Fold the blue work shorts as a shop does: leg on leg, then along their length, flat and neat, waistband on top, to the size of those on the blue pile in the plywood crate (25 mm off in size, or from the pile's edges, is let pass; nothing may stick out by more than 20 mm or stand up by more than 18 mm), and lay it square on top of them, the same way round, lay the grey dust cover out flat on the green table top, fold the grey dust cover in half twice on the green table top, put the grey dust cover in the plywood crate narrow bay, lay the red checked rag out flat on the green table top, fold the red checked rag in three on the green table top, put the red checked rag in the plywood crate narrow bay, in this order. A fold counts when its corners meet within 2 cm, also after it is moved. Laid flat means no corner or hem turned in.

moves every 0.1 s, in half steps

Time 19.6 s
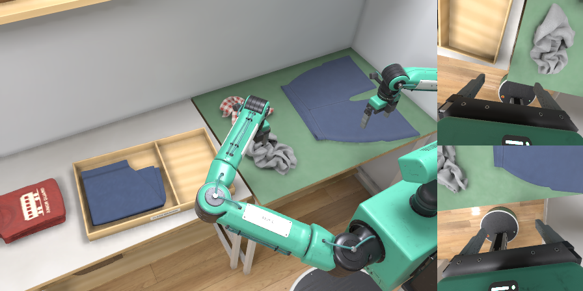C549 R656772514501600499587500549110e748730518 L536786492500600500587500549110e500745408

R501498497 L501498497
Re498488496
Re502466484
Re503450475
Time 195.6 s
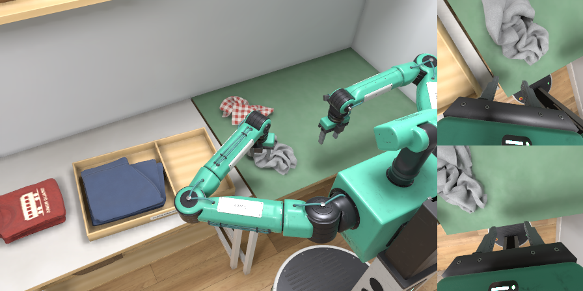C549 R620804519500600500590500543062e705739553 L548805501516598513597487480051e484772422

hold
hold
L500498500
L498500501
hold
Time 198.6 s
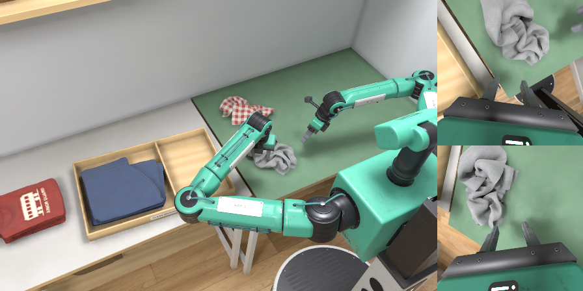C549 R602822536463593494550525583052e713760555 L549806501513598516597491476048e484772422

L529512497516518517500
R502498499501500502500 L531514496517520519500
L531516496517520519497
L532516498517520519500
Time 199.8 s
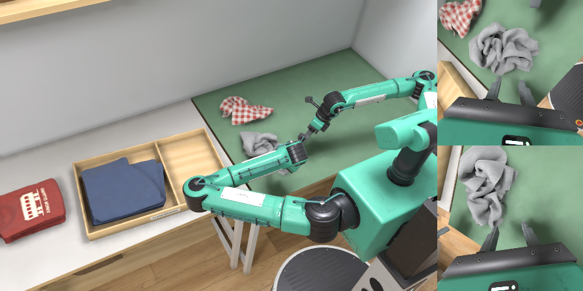C549 R602821536463593494550525583052e714760555 L568818501487585550571544445039e490779438

L532520498508516525500
L532522498506514526500
L530522499505514528500e535510563
L530524499506514530500e541508567
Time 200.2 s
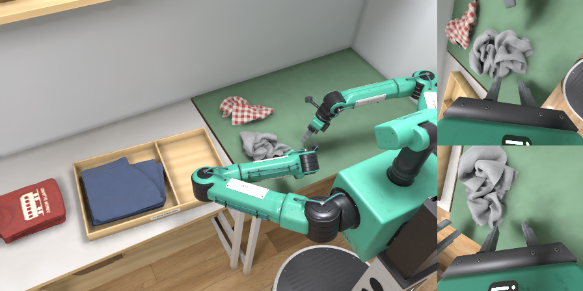C549 R602822536463593494550525583052e714760555 L574823501476579556555559440039e496783450

L532524500506514530497
L530522499504512526500
L523518499505510522500
L517514499502508516500
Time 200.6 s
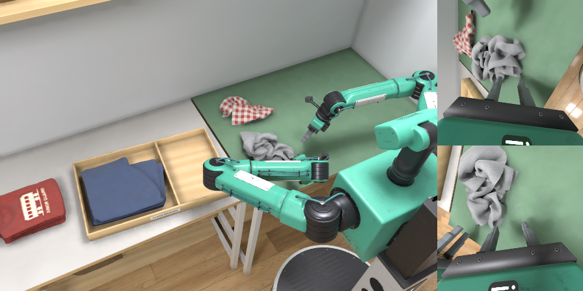C549 R602821537463593494549525583052e714760555 L580828501467572561538569438036e505785462

L514510498503506512500
L508506499
hold
hold
hold
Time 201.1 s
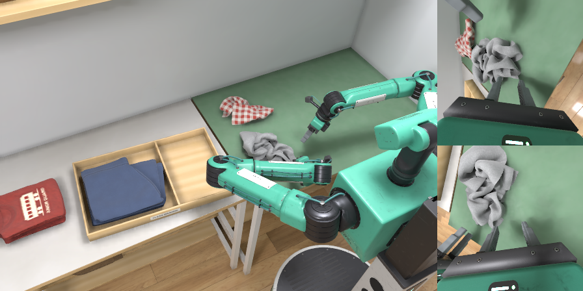C549 R602821536463593494549525583052e714760555 L581829502466571562534571438036e508786466

hold
L497502503
L493506509
L488512518
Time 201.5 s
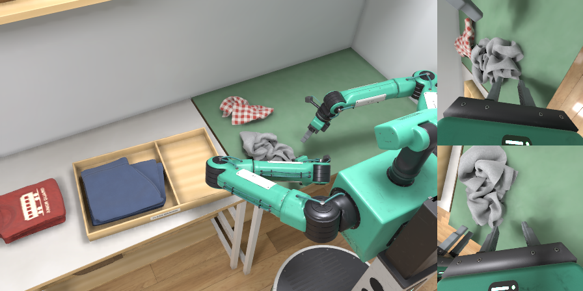C549 R602821536462593494549525583052e714760555 L580830503466571562534571438036e508786465

L486514523
L485516528
L485516528
L487516525500500500500
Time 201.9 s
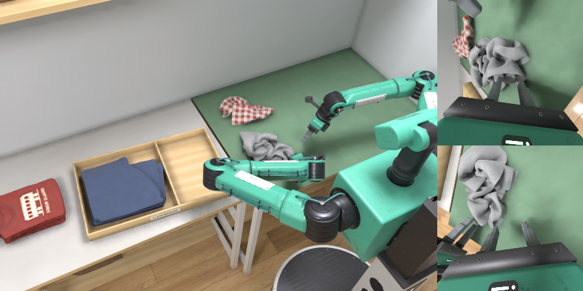C549 R602821536463593494549525583052e714760555 L577834509466571562534571438036e505786462

L489512520
L491508515
L494506511
hold
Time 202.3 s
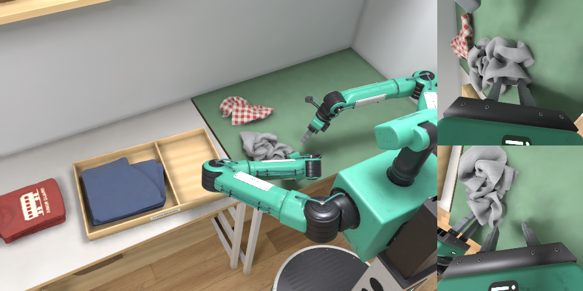C549 R602821536463593494549525583052e714760555 L575836512466571562534571438036e504786461

hold
hold
hold
L501498497500500500493
hold
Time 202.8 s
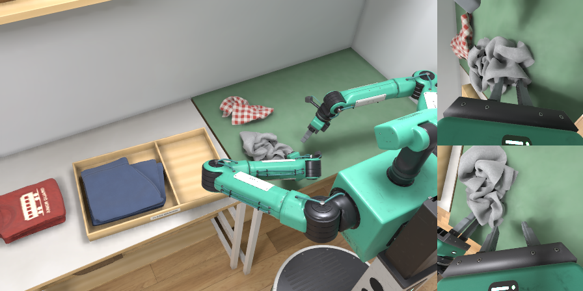C549 R602821536463593494549525583052e714760555 L575836512466571562534571438029e504786461

hold
hold
L500500500500500500492
hold
hold
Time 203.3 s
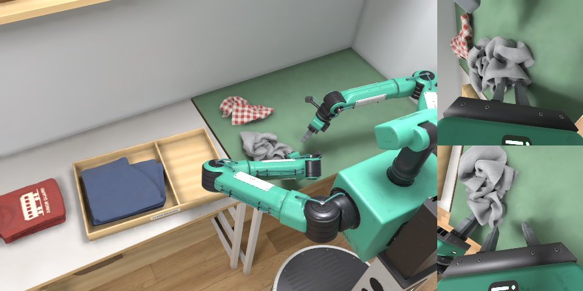C549 R602821536463593494549525583052e714760555 L575836513466571562534571438021e504786461

hold
L501498497500500500493
hold
hold
hold
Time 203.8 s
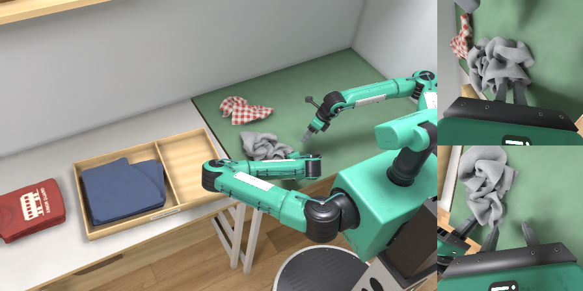C549 R602821536463593494549525583052e714760555 L575836512466571562534571438014e504786461

L499500498500500500495
hold
L499500498500500500497
L501498497
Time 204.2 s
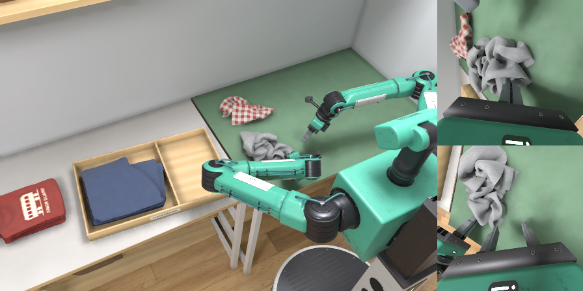C549 R602821536463593494549525583052e714760555 L575836512466571562534570438003e504786461

L501498497500500500506
hold
L500498500500500500495
hold
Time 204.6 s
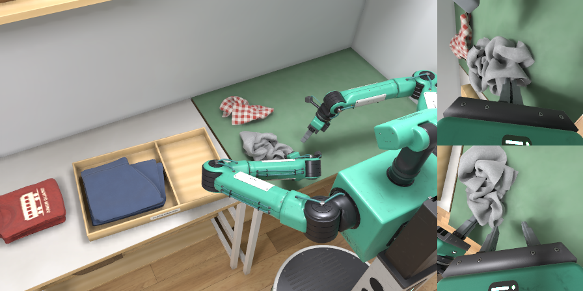C549 R602821536463593494549525583052e714760555 L575836512466571561534570438002e504786461

hold
L501498497
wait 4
R506494500498504501500 L497482503e496482502
R512488504493510505500 L494460507e494470502
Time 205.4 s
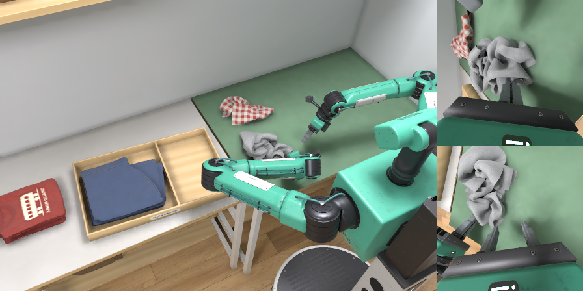C549 R603821537462592494551527582052e714760554 L575834513466571562534570438002e504785461

R523478508489516509500 L491434515e490456502
R531474511485520511500 L486416519e486450497
R533470512486524512500 L485406521e486440497
R529470512484524513500 L486410519
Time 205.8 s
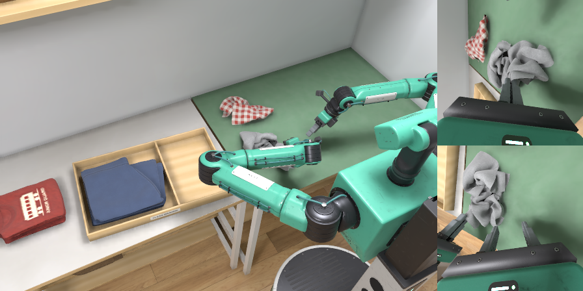C549 R609816539453588491560539570052e725761552 L572817517466571561534570438002e502774461

R524472510483522511500 L489414515
R518472508482522509500 L489418515
R513472505480522508500 L489422511
R510472504477520507500 L490426508503500501500
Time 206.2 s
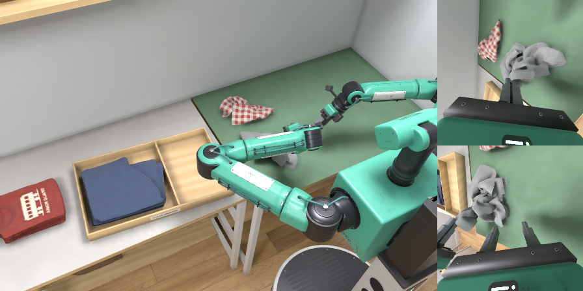C549 R612810541446583487567552553052e734762548 L570800520466571561534570438002e500764460

R510472504477518507500 L492428508
R510470502477518507503 L492432508e498456494
R510470502477520507500e524496490 L492434508
R510470502477520507500 L494434507
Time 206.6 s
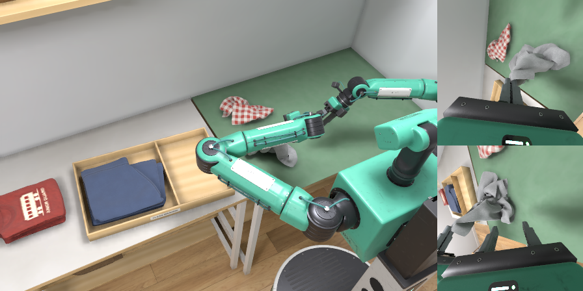C549 R614804542439577482570563533055e740762546 L568786522466571562534571438002e500755459

R510472502477518507500 L493436505e500440489
R507472501474518506500 L493438505e501434487
R505472502474520506500 L493436505
R505472502477518507503 L493440503
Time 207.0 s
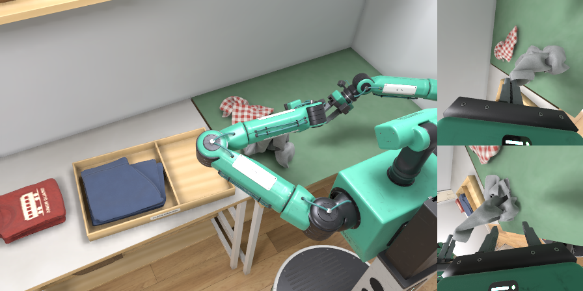C549 R616799543434572477570569514055e744762543 L567775523466571562534571438002e500744457

R505470502477518507500 L493440503
R505470502477520507500 L493440503
R504472500476520505500 L495440504e505454487
R503472501477518507500 L494440502e507440480
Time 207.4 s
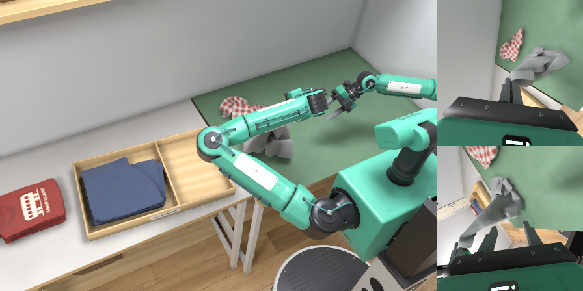C549 R617794544427564476568573492058e748762541 L566762525466571562534571438002e500736455

R503470503477518507500 L494438502e506450482
R503470503477520507503 L494438502500500500500e507466491
R501470502476520505500 L494438502
R501470502476518505500 L494438500
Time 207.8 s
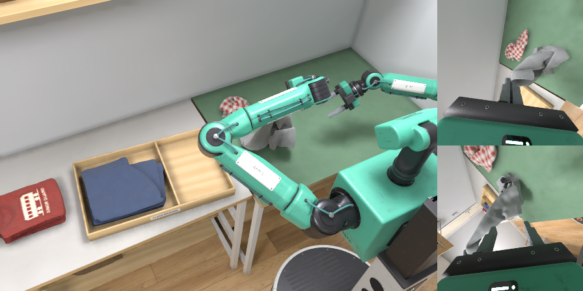C549 R618787545420556476561573468061e751762539 L565748526466571562534571438002e502727452

R502470499474514506500 L494436500
R502470499472512505500 L494434502503500501500e511458485
R502468499472510505500 L494432502503500503500e513444475
R502468499472508505500 L494432500503500503500e513454479
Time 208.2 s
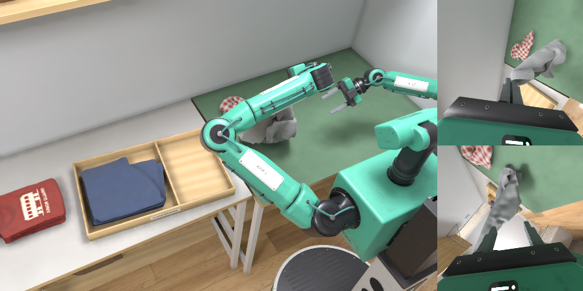C549 R618781546416548473555567449061e753762538 L563734527465570563533572439002e504719449

R503468497471508503500 L494432500503500501500e512468488
R502468499469508504500 L494432502503500501500
R500468500469510504500 L494432502503500501500
R500470500471510503500 L496432500505500502500
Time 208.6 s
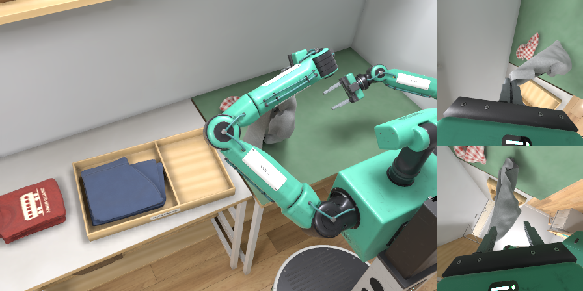C549 R618775546413539469549555432061e754763537 L562721527465568564533573440002e506713447

R501468497472508505500 L496432500
R501468497472508505500 L495430498503500503500e517462484
R500468500469508504500 L494432500e520452475
R500466500469508504500 L496430500504500500500e519458479
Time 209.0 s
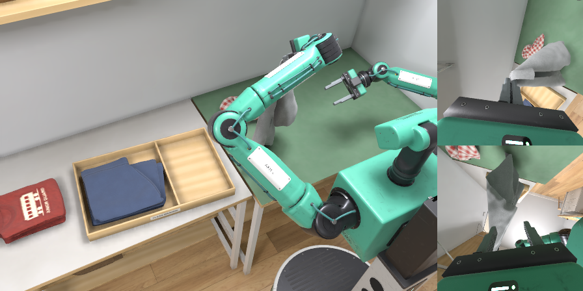C549 R619769546411531467544542421061e755763536 L561708528464567565532574441002e510705444

R500466500471508503500 L496432500504500500500
R500468500472510505500 L494432500503500503500
R498470501474508504500 L494438500503500503500
R499474498477506503500 L497446497
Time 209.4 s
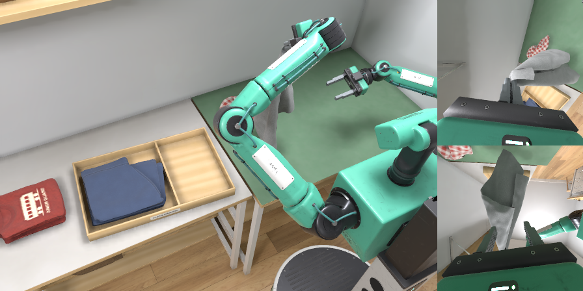C549 R619762547408521467537524410061e756764535 L560693528463565566531576443002e514699442

R497478497482506503500 L497458497503500501500
R498486496488504503500 L497470497
R499492498 L497484497
R499496498
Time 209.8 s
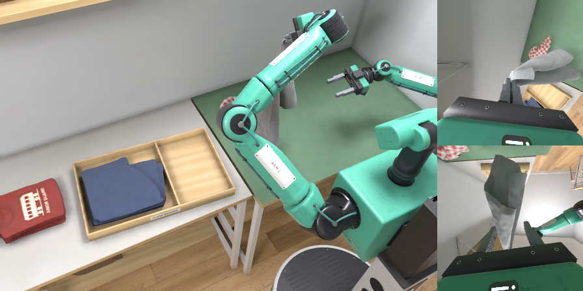C549 R619760547407517468535517408061e756764535 L560688528463565567531576443002e516697442

R498498496500500500500
hold
L500498496
hold
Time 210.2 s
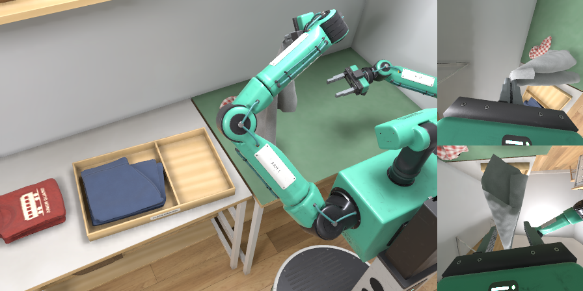C549 R618760547407517468535517408061e756764535 L560688528463564567531576443002e516697442

R498498496 L500498494
hold
hold
R498498496
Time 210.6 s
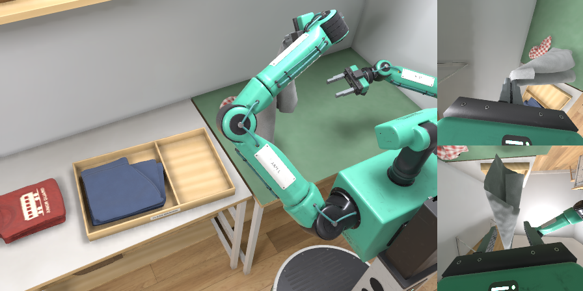C549 R618760547407517468535517408061e756764535 L560688528463564567531576443002e516697442

hold
hold
hold
hold
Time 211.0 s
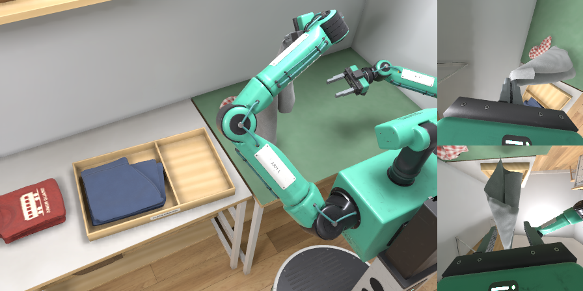C549 R618760547407517468535517408061e756764535 L560688528463564567531576443002e516697442

hold
hold
hold
hold
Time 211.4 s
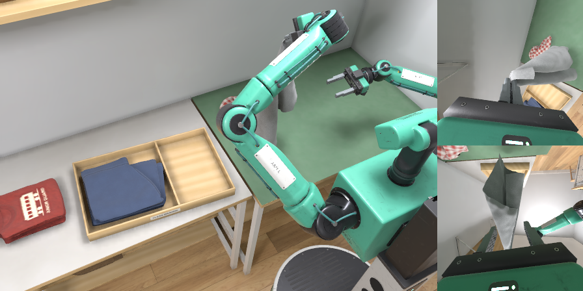C549 R618760547407517468535517408061e756764535 L560688528463564567531576443002e516697442

hold
hold
hold
hold
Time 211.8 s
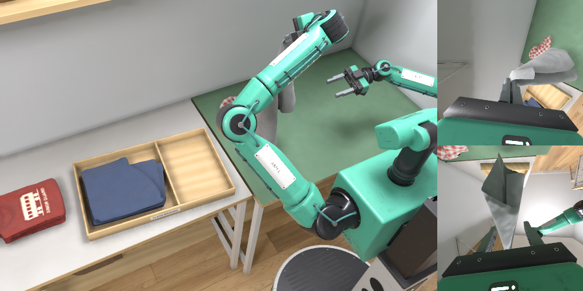C549 R618760547407517468535517408061e756764535 L560688528463564567531576443002e516697442

hold
hold
hold
hold
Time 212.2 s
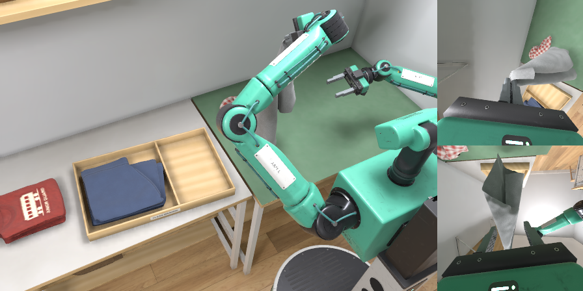C549 R618760547407517468535517408061e756764535 L560688528463564567531576443002e516697442

hold
hold
hold
hold
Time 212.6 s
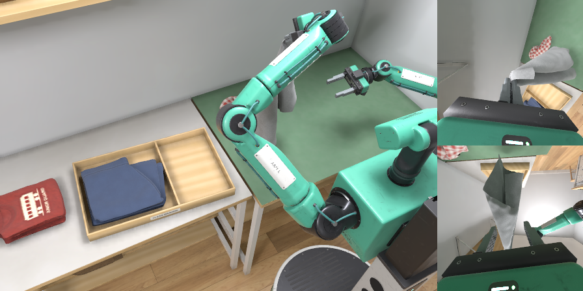C549 R618760547407517468535517408061e756764535 L560688528463564567531576443002e516697442

hold
hold
hold
hold
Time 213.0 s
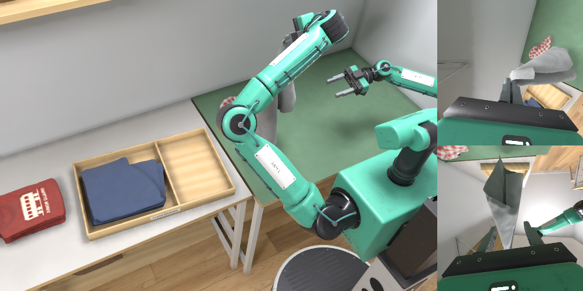C549 R618760547407517468535517408061e756764535 L560688528463564567531576443002e516697442

hold
hold
hold
hold
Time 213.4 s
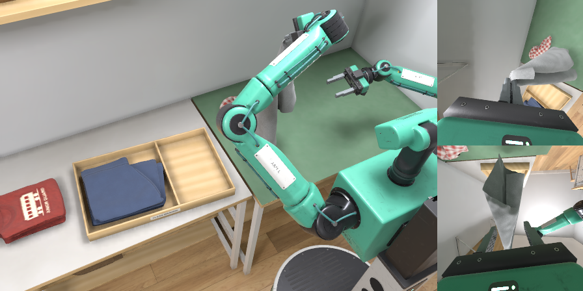C549 R618760547407517468535517408061e756764535 L560688528463564567531576443002e516697442

hold
hold
hold
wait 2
R501498497 L501500497500496496500e505492496
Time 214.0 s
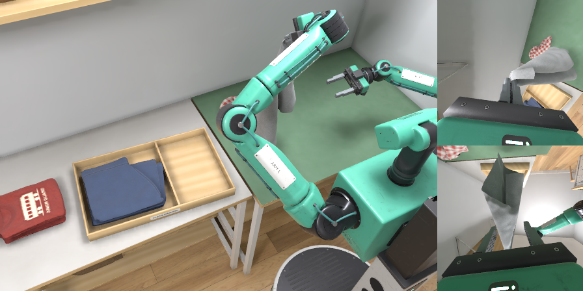C549 R618760547407517468535517408061e756764535 L560688528463564567531576443002e516697442

R504498498499500498500 L504500498501492491500e510486494
R507500501 L508500499501486487500
R510502504501498497497 L512502497499482483500e519484505
R511502506500498496497 L513502501499478481500e522482506
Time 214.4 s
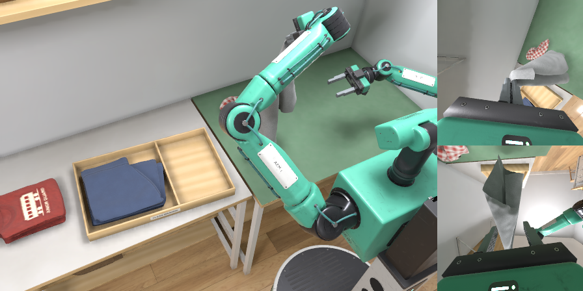C549 R619760548407518468535517408059e757764535 L561688528463567564540574446002e519694442

R510500504 L513500501500478478500e522482502
R510502502499500498500 L513502499500480478500e521486504
R509502505499500498500 L513502499500480478500e520484502
R509500505499498498500 L513502499501478480500e520486507
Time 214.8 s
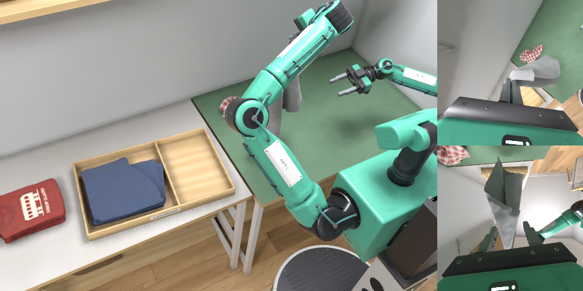C549 R622761549408520467536516408058e758764534 L565689529464574557561565454002e523690442

R510502504500498496500 L513502499501478480500e518492512
R510502504 L513502501500480478500e517496515
R510500504 L513502501498480479500e518492508
R510502502499498498500 L513502499500480478500e518490508
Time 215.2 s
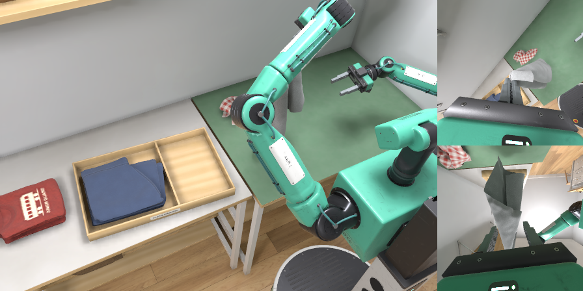C549 R624762551408521466537515408058e759763533 L567690530467579552576554464002e527688443

R510502504498498496497 L514500498501480480500
R509502505 L513502499501480480500
R509500505501500497500e502492499 L513502501498478479500
R510500502501498497500 L513502501500478478500
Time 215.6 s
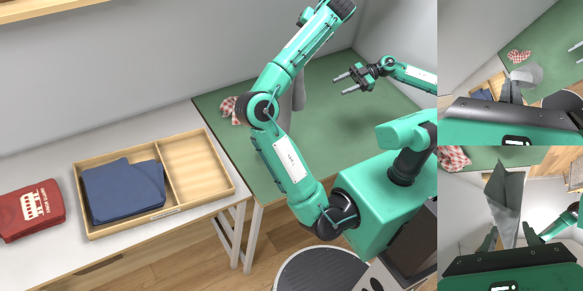C549 R626762553409523465538513409055e760763533 L571691531472584547588542477002e530687445

R510500504500498496500 L515502500500480478500
R510504504 L514502498500480478500
R509502505499500498500 L515500500499480481500
R510502502499500498500 L515500500501478480500
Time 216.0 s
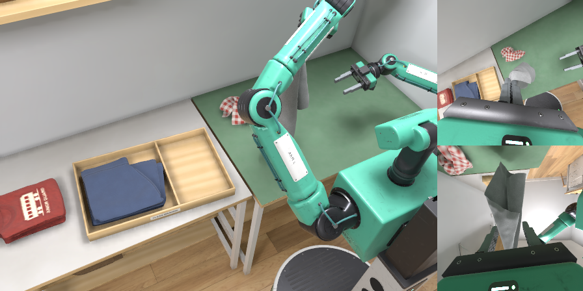C549 R629763554410525464540513409055e760762532 L574691532478587543595530489002e532687448

R510502502500498496500 L515500500501480480500
R510502504 L513500501500480478500
R509500505499498498497 L513502501500480478500
R510500504499500498497 L513502501500480478500
